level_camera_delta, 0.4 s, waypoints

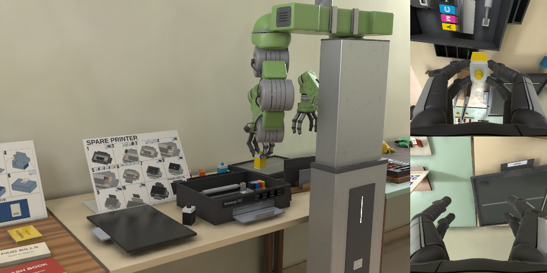R 506 349 2196, 0 100 0, -83 0 -56, 99, tips 19 -58 146, 18 58 146, -18 57 147, -18 -57 146. L 236 393 1827, 6 100 5, -63 -1 77, 27, tips 18 22 146, 18 -21 146, -18 -21 146, -18 22 146. Base. Camera 567, 0 17 99, 100 0 0

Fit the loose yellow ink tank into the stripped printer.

R500500500500500500499t500499500i500500500m500500500r500500500 L525556492500510499485t500485494i500523491m500522491r500478491 B500500500
